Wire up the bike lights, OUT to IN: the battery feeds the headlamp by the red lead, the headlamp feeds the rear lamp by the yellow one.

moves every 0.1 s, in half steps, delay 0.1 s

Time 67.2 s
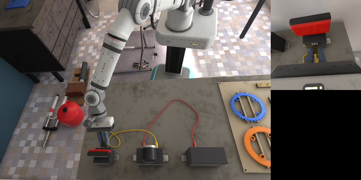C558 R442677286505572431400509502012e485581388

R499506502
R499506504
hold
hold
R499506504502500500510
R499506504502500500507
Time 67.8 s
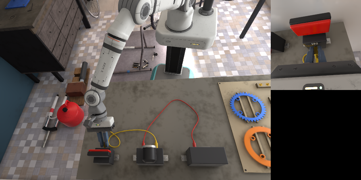C558 R442677286505572431400509502012e485581388

hold
hold
hold
hold
hold
hold
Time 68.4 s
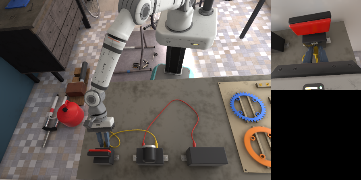C558 R442678286505573431400509502019e485581388

R500502515
R499506531
R499512537
R502518533
R501516520
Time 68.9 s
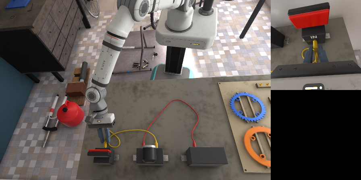C558 R442679291505573431400509502019e485579389

R500508510
hold
hold
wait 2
R499498502
R499498502500500500481
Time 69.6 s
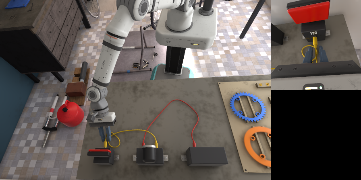C558 R442681293505573431400509502019e484579390

hold
hold
hold
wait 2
R498500500
R499498496
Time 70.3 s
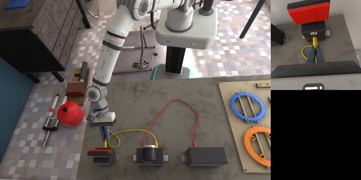C558 R442681293505573432400509502005e484578390

R498496492
R499496486
R500494482
R499494478
R500496473
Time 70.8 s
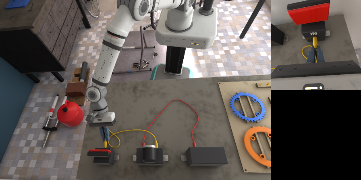C558 R442680293505574433400509502005e485579390

R498496467
R499496463
R500496459
R499498453
R497510495500500500500
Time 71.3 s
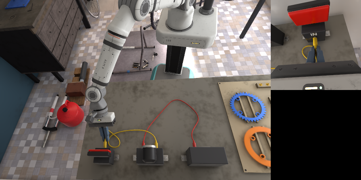C558 R442680292505575434400509503005e484581389

hold
hold
hold
R502492493
hold
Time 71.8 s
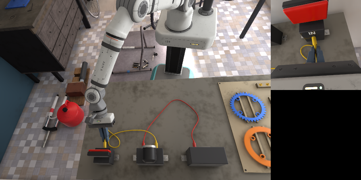C558 R441682292505576435400509503005e484580389

hold
R499494496
R500494498
hold
hold
R501500504500500500500
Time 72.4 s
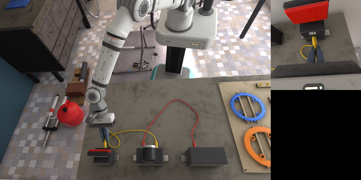C558 R442681292505576435400509503005e485579389

hold
hold
R499500502
R499500502500500500513
hold
hold
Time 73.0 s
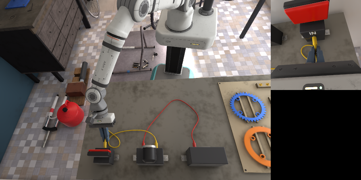C558 R442681292505576435400509503005e485579389

R499502504
hold
R500500502496500501500
R500496500490500502500
R500496502484500502500
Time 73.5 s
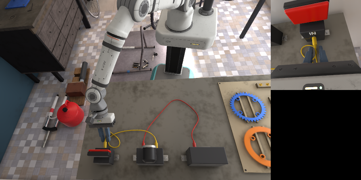C558 R442681292504575434400508503018e485579389

R500496502483500504500
R501500504481500505500
R500500502479500505500
R501500504477500506500
R501498504475500506500
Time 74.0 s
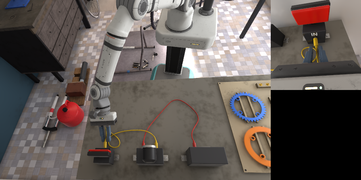C558 R442680292502563423400505502018e484578391

R500500502479500505500
R499500502484500504500
R499500502490500502500
hold
hold
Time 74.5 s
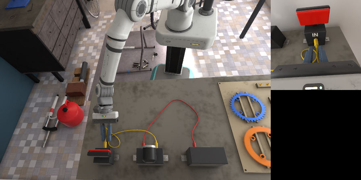C558 R443680292499550413400500502018e482580391

hold
hold
hold
R498500500
hold
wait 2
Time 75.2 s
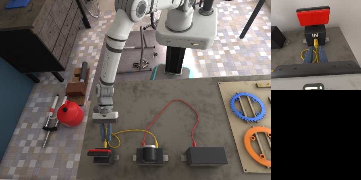C558 R442680292499549413400500502018e482580391

hold
R499498504500500500482
R500498506
hold
hold
hold
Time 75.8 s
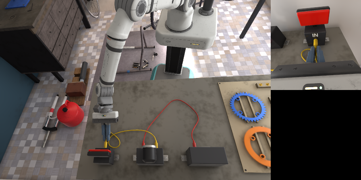C558 R443679292499549413400500502006e482580391

hold
R499500502
R498500499
R499500494
R500498490
R498498484
R499498480
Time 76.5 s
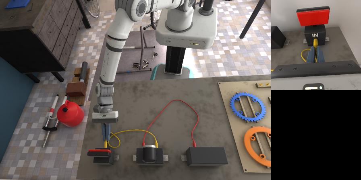C558 R443679292499550413400501502006e482580391

R500498475
R499498471
R500498467
R501500463
R501500461
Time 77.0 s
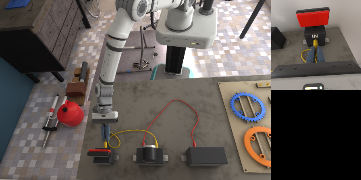C558 R442679291499551414400501502006e483581390

R500502459
R500504457
R499504453
R497508495500500500500
R499506494496500501500
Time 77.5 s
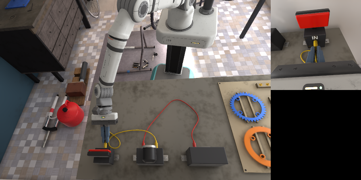C558 R442678290499551414400501502006e483583389

hold
hold
hold
hold
R503500495498500500500
